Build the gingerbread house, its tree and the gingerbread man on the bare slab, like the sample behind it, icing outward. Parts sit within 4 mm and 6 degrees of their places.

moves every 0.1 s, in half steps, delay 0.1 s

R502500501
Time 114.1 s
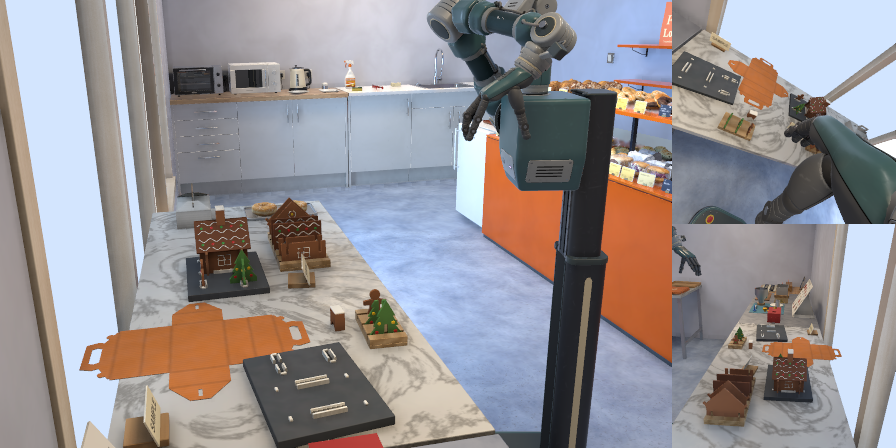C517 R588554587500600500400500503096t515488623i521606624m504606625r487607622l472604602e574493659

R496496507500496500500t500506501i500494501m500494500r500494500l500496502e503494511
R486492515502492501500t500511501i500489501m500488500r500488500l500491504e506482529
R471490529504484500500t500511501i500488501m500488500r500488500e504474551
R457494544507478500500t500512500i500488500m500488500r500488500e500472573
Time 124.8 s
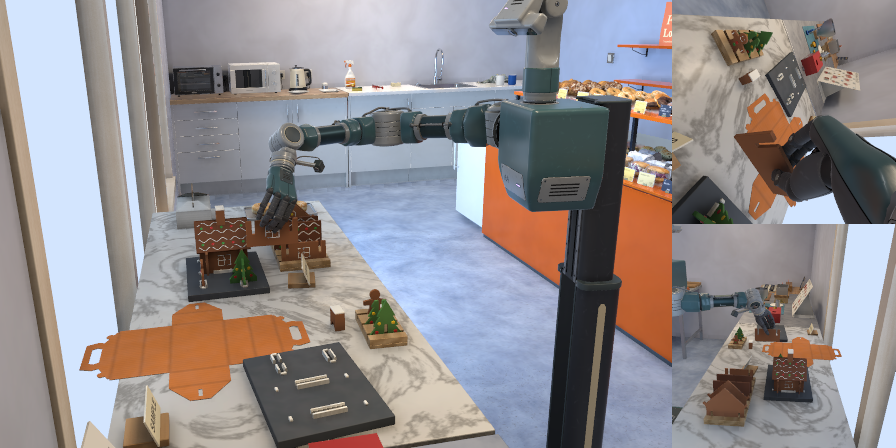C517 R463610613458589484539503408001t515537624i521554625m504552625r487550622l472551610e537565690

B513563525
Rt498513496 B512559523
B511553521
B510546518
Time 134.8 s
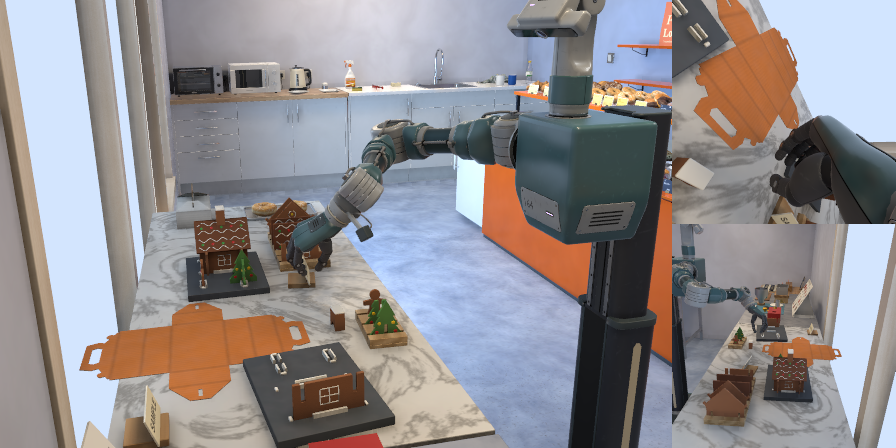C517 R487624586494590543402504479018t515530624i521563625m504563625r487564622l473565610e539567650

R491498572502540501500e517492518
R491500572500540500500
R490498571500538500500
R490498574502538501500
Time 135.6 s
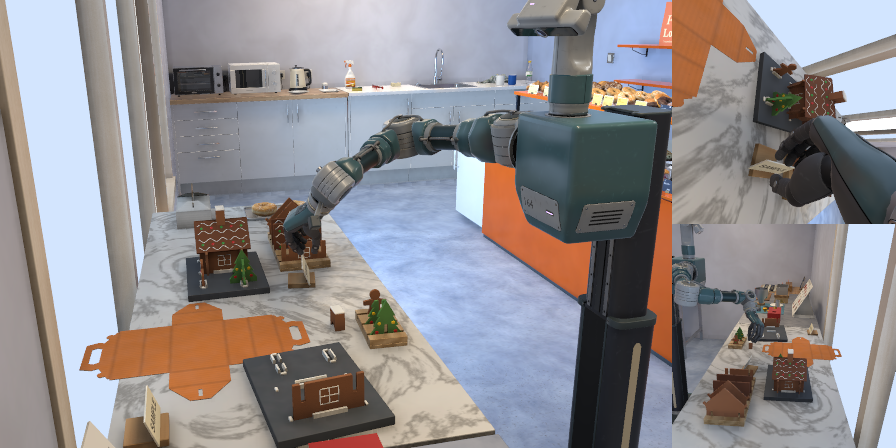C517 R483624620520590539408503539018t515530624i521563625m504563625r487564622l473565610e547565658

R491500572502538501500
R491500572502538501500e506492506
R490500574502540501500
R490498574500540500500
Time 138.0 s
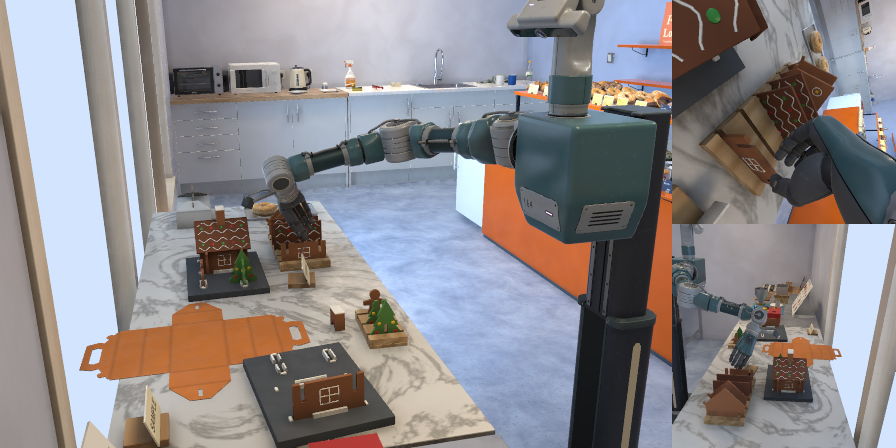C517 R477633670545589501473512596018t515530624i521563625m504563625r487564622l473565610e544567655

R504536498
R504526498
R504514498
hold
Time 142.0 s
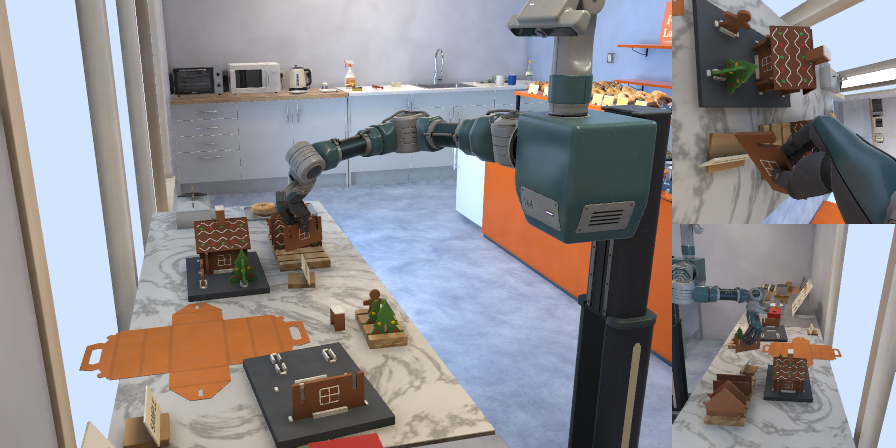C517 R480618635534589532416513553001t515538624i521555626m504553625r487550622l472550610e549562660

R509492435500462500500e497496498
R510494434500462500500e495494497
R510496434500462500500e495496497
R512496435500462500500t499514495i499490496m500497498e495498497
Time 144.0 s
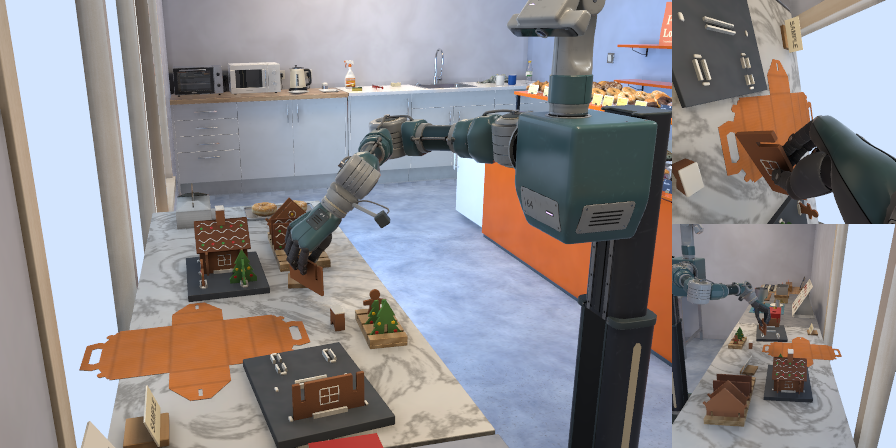C517 R485618569473588539432512427001t515538624i521555626m504553625r487550622l472550610e536564648

R511504436499462502500
R511506436499462502500
R511508436498462499500
R510508438498462499500
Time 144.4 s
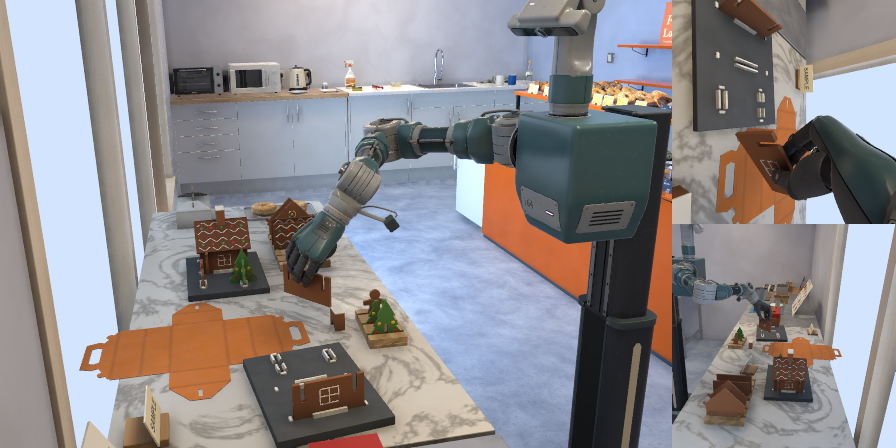C517 R487620553462588529459511410001t515538624i521555626m504553625r487550622l472550610e532565642

R511508436499462502500
R511508436499462502500e482500472
R512510437500462500500e479494469
R510510438499462502500
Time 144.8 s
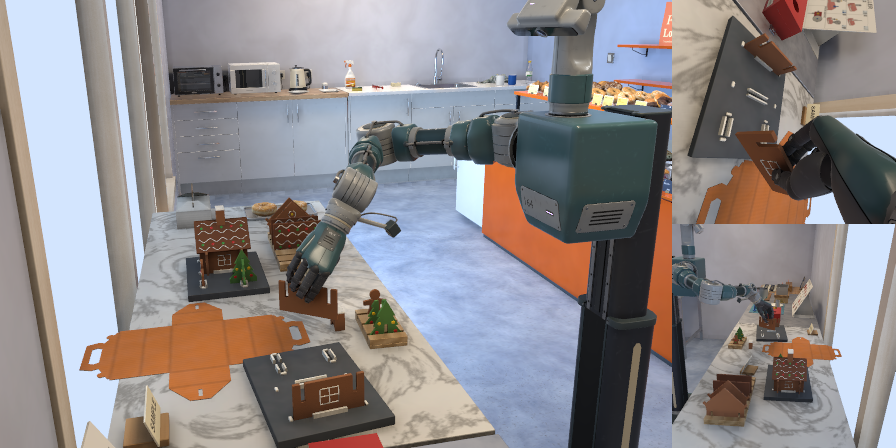C517 R488622539455587517485511402001t515538624i521555626m504553625r487550622l472550610e527565635

R511512436497462501500
R511512436498462499500
R510514438500462500500
R510514438499462502500
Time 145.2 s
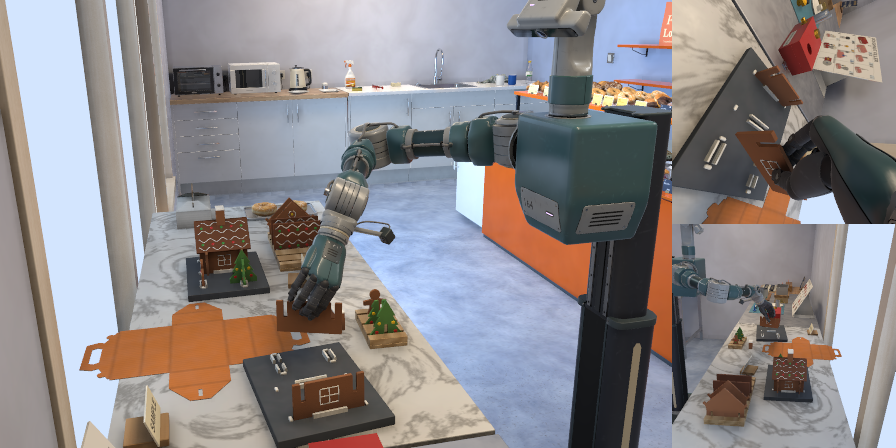C517 R490624527452587504510511401001t515538624i521555626m504553625r487550622l472550610e524566630

R510518438499464502500
R509520442498466499500t498514495
R508522449498470499500
R507522458500474500500
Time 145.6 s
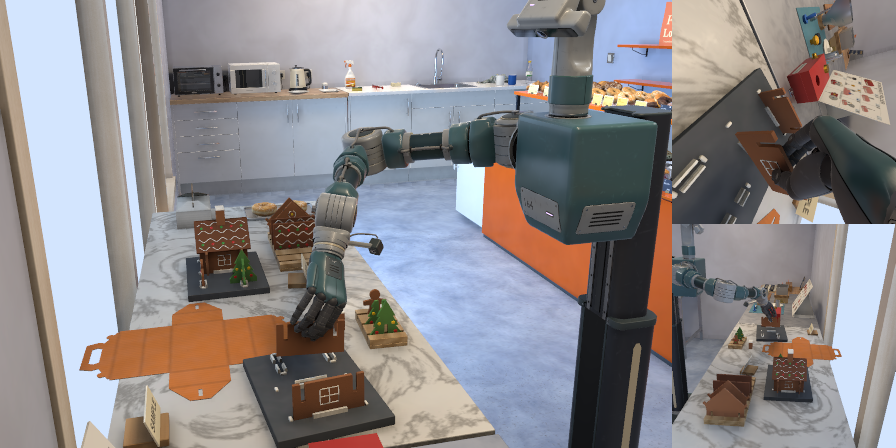C517 R491628514452587491535510407001t515538624i521555626m504553625r487550622l472550610e520567620

R506524471499482502500
R505522484499490502500
R504514493
hold
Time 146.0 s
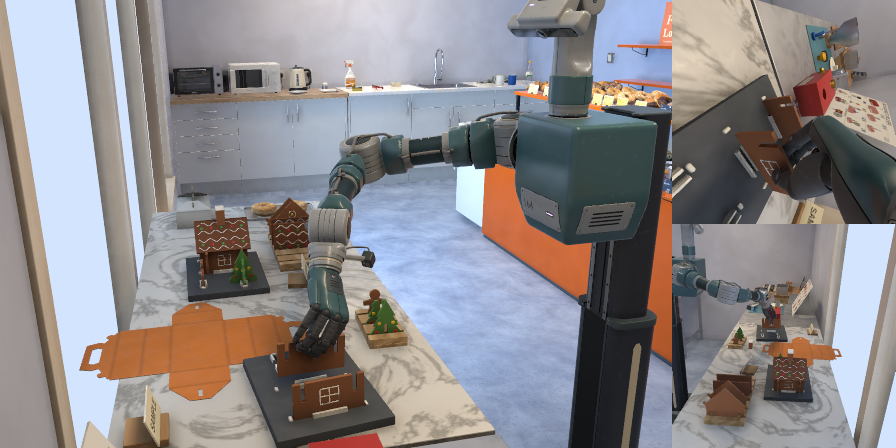C517 R491633509453587485545510411001t515538624i521555626m504553625r487550622l472550610e518570614

hold
hold
R503506499499498502500
R504516500496496502500e502506504
R504522500
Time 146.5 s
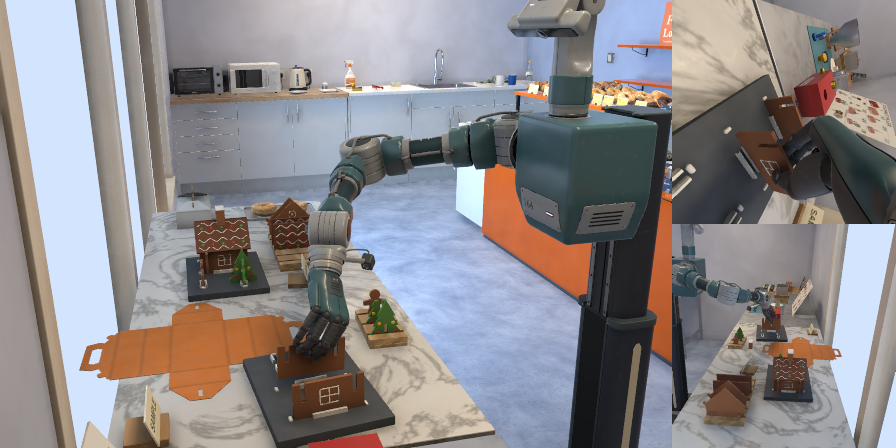C517 R491634508452587484546509412001t515538624i521555626m504553625r487550622l472550610e518571614

R503518499
R505512499
R507506500
R505504499502500497500
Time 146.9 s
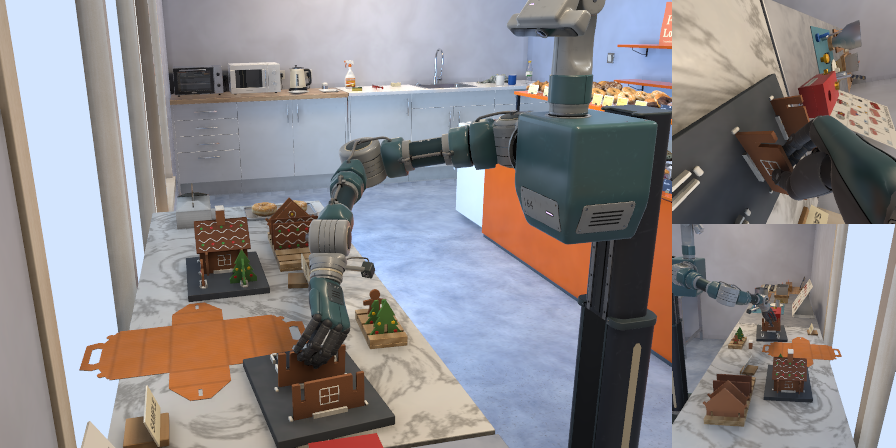C517 R492638508452586483547509412001t515538624i521555626m504553625r487550622l472550610e519572614

R499504497502500492500
R499504497504500493500
R501504498
hold
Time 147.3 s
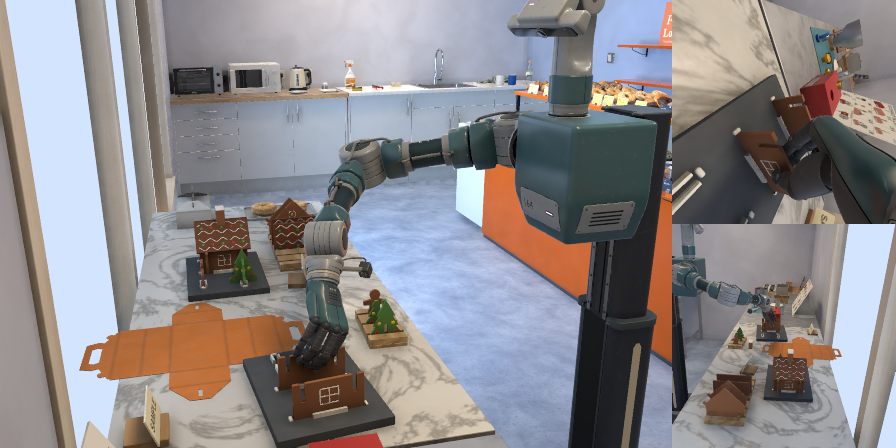C517 R491639508456588485547508412001t515538624i521555626m504553625r487550622l472550610e518573613

hold
Rt499510497i500493498m500498500
Rt500504499i500498499m500499500r500499500
Rt500499500i500501500m500501500r500501500l500501500
Rt500499500r500502500l500502500
Rt500498500i500502500m500502500r500503500l500503500
Rt500498500i500502500m500503500r500503500l500503500
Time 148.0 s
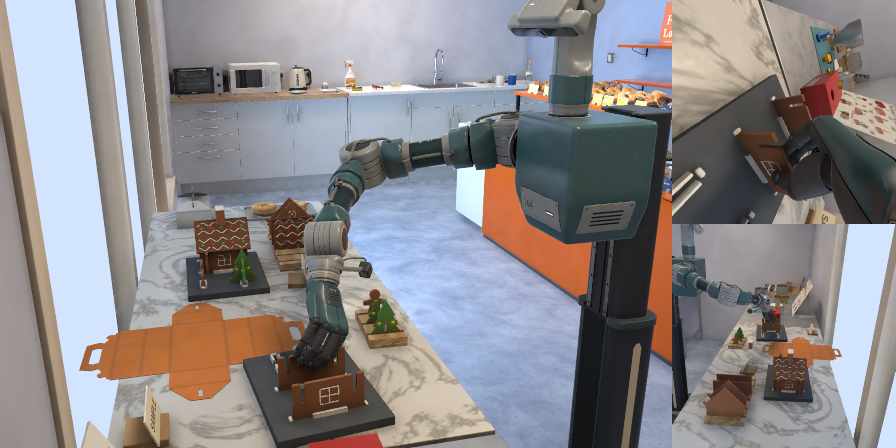C517 R491639508456588485547509412005t515536625i521556626m504554625r487550622l472551610e518573613

Rt500495500i500508500m500507500r500507500l500507500
Rt500495500i500507500m500508500r500513500l500511500
Rt500497500i500505500r500511500
Rr500506499
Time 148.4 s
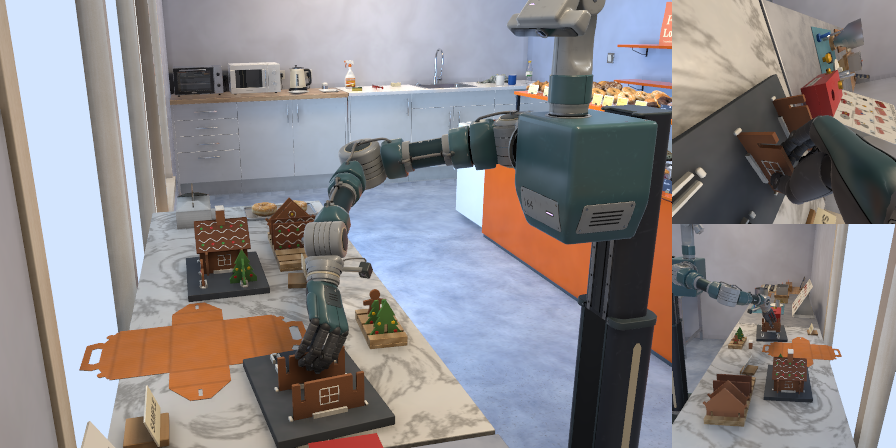C517 R491639508456588485547509412015t514531625i521562626m504560625r487558622l472558610e518573613

Rl500504500
hold
hold
hold
hold
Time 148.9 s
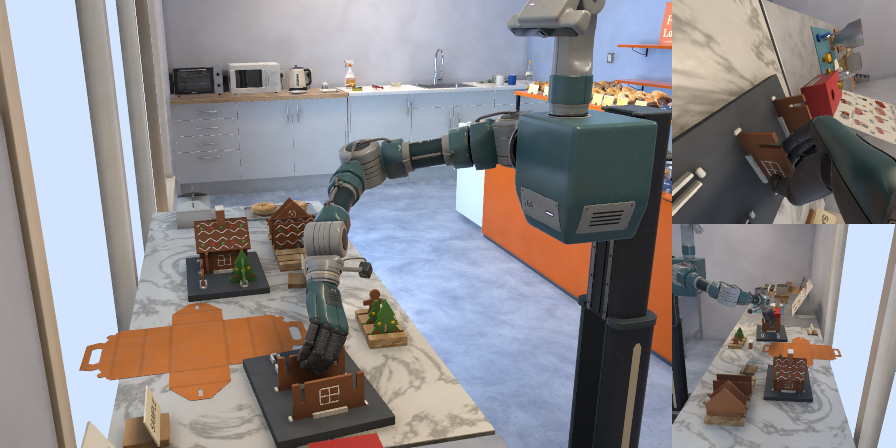C517 R491639508456588485547509412018t514530625i521564626m504563625r487564621l472566610e518573613

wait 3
R503484499
R503468499
R501450498
R504440498
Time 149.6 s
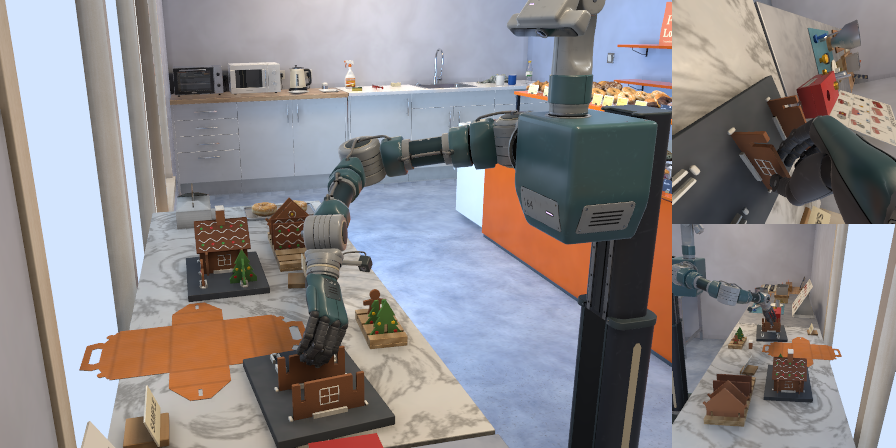C517 R491633509456588485547509412018t514530625i521564626m504563625r487564621l472566610e518570614

R504438498e497466505
R503444499e499472506
R501456498e500480504
R501470498e499486502
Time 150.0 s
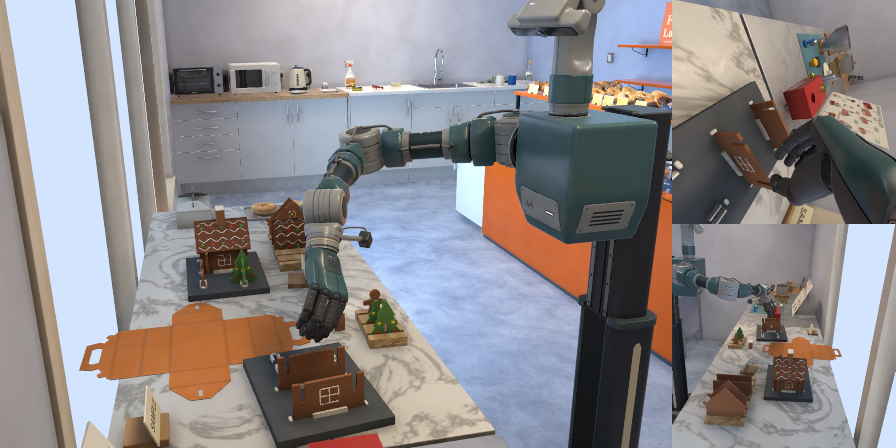C517 R491622509456588485547509412018t514530625i521564626m504563625r487564621l472566610e518564615

hold
R504496498
hold
hold
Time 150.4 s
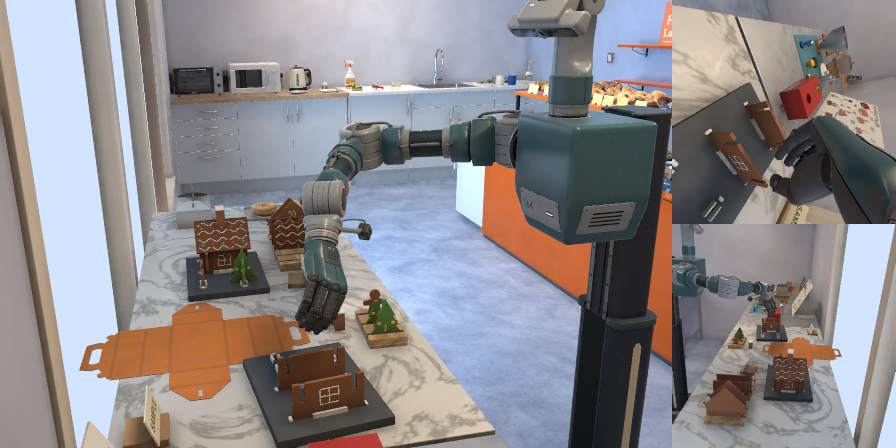C517 R491620508456588485547509412018t514530625i521564626m504563625r487564621l472566610e518563615

R503500499
B499497500
B498490500
B496482500
B495475499
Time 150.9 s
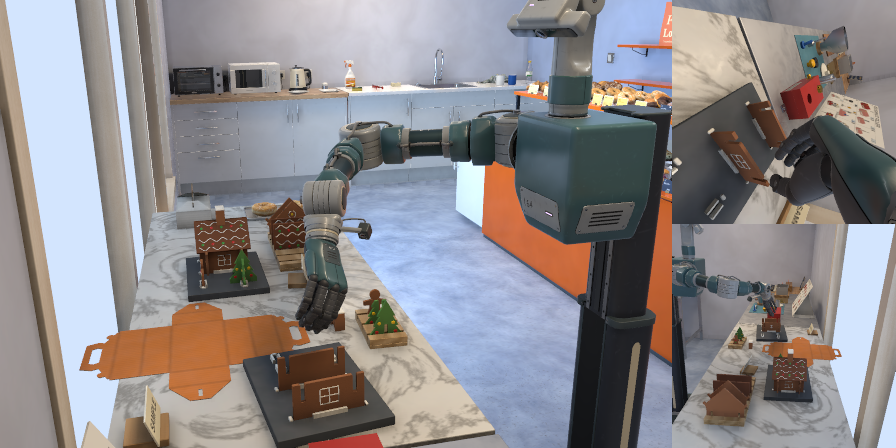C517 R491620512456588485547509412018t514530625i521564626m504563625r487564621l472566610e518563619

B494468499
B492462499
B491457499
B490453499
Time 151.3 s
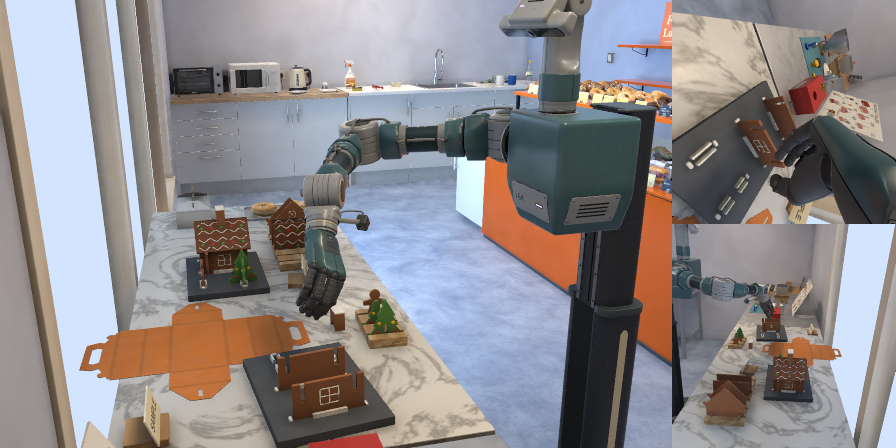C517 R491620526456588485547509412018t514530625i521564626m504563625r487564621l472566610e517563630

B490450499
B489447499
B489446499
B489445499
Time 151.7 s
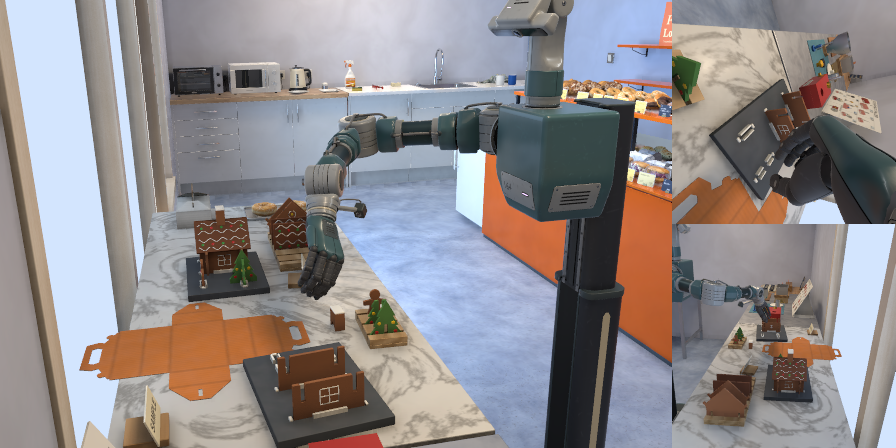C517 R490620549456588485547509412018t514530625i521564626m504563625r487564621l472566610e517563652

B489445499
B489446499
B489449499
B490453499
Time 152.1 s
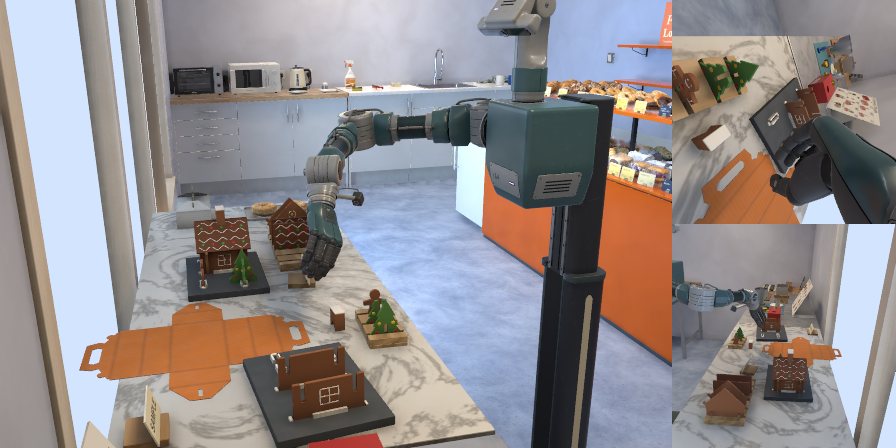C517 R490620573456588485547509412018t514530625i521564626m504563625r487564621l472566610e517563676

B491457499
B492461499
B493467499
B495473499
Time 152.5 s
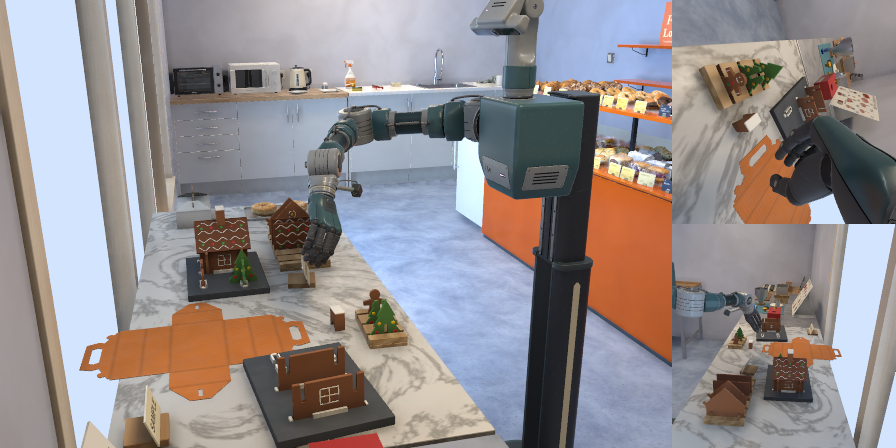C517 R489620592456588485546509412018t514530625i521564626m504563625r487564621l472566610e517563695

B496480500
B497488500
B499495500
hold
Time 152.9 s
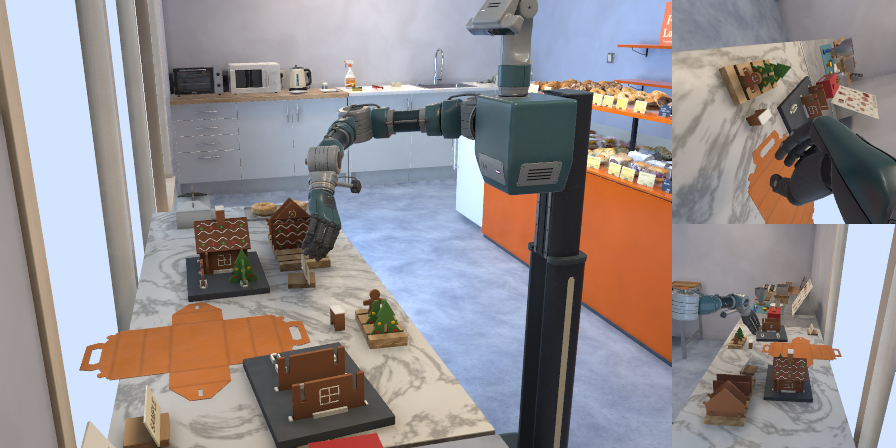C517 R489620600456588485546509412018t514530625i521564626m504563625r487564621l472566610e517563705

hold
hold
hold
R501488510
